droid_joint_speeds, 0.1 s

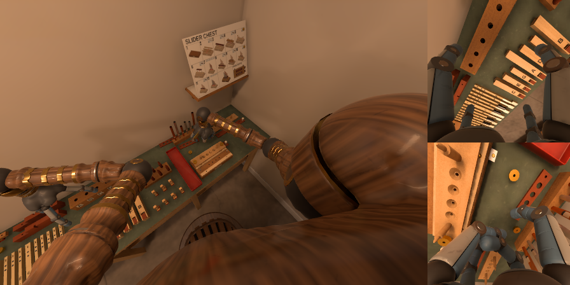R joints 52 41 -85 93 38 -89 47, 683 -216 853, 12 3 -99, 98 -19 11, 0, tips 0 11 162, 48 0 179, 0 -23 116, -47 0 179. L joints -22 50 84 107 -53 -105 12, 536 541 980, 0 0 -100, 0 -100 0, 195, tips 0 110 179, 110 0 179, 0 -110 179, -110 0 179. Torso joints 483. Base. Head -25 56. Camera 101 -31 1715, 50 -24 -83, -42 -91 0

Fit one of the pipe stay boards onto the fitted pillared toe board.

[-0.57, 0.12, 0.03, -0.42, -0.07, 0.34, -0.19, 1.00, 0.000, 0.000, 0.000, 0.000, 0.000, 0.000, 0.000, 0.000, 0.000, 0.000, 0.000, 0.000, 0.00, 0.01, -0.01, 0.01, -0.01, -0.01, -0.01, 0.00, 0.000, 0.000, 0.000, 0.000, 0.000, 0.000, 0.000, 0.000, 0.000, 0.000, 0.000, 0.000, -0.007, 0.000, 0.000, 0.00, 0.00, 0.00]
